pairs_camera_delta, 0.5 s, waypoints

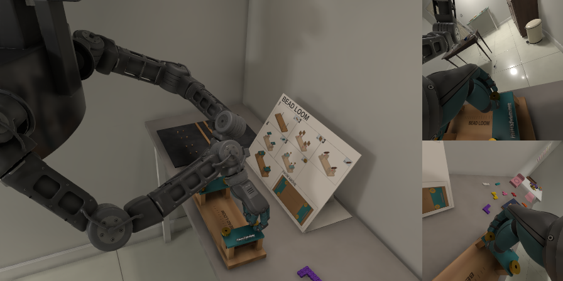R 123 234 1025, 1 83 56, 68 41 -61, 19, tips 15 28 124, 24 63 126, 6 61 125, -10 43 55. L -30 145 1153, -1 82 57, 73 -38 56, 20, tips 16 -28 124, 24 -64 125, 6 -63 125, -11 -43 56. Base. Camera 866, 0 -83 -56

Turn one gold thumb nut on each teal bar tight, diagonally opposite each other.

R: position x=+0 y=+0 z=+1 rotation rx=+0.0 ry=-0.1 rz=+0.1 grip=+19 thumb thumb_x=+0 thumb_y=-7 thumb_z=+0 index index_x=+0 index_y=+9 index_z=-1 middle middle_x=+0 middle_y=+11 middle_z=+0 ring ring_x=+0 ring_y=-1 ring_z=+6 | L: position x=+0 y=+0 z=+0 grip=+16 thumb thumb_x=-1 thumb_y=+6 thumb_z=+0 index index_x=+0 index_y=-9 index_z=+1 middle middle_x=+0 middle_y=-9 middle_z=+0 ring ring_x=+1 ring_y=+2 ring_z=+7
